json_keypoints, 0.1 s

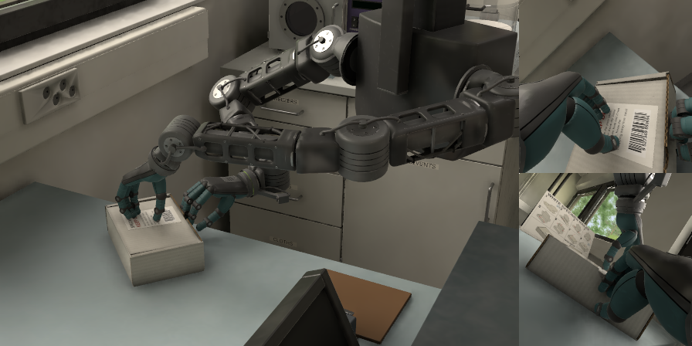R 510 -185 40, 71 -10 -70, 69 -9 72, 17, tips 15 30 124, 21 63 125, 4 62 125, -12 64 121. L 613 -217 85, 5 2 -100, -38 92 0, 38, tips 15 -21 124, 20 -75 126, 4 -73 126, -12 -73 122. Base. Camera 1294 1048 859, -55 -71 -43, -79 62 -1
{"right": {"points": [424.5, -173.3, 123.2, 497.2, -183.4, 26.5, 522.7, -186.7, 53.1], "thumb": [14.9, 30.4, 124.2], "index": [21.4, 62.5, 125.3], "middle": [4.1, 62.2, 124.6], "ring": [-12.3, 63.6, 121.3]}, "left": {"points": [606.5, -219.7, 205.0, 601.7, -190.5, 85.1, 623.9, -244.0, 85.2], "thumb": [15.0, -21.0, 124.5], "index": [20.0, -75.2, 126.1], "middle": [3.9, -72.5, 125.7], "ring": [-12.4, -72.8, 122.0]}, "base": [0.0, 0.0, 0.000]}

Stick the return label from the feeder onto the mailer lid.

{"right": {"points": [423.8, -173.3, 123.2, 496.2, -183.3, 26.1, 522.2, -186.7, 53.1], "thumb": [14.8, 30.6, 124.8], "index": [21.4, 62.7, 125.4], "middle": [4.1, 64.0, 125.1], "ring": [-12.2, 63.1, 121.2]}, "left": {"points": [598.1, -219.5, 199.0, 592.4, -188.8, 79.6, 614.3, -242.2, 78.8], "thumb": [15.5, -20.5, 124.5], "index": [21.9, -75.1, 126.0], "middle": [3.8, -71.9, 125.5]}}
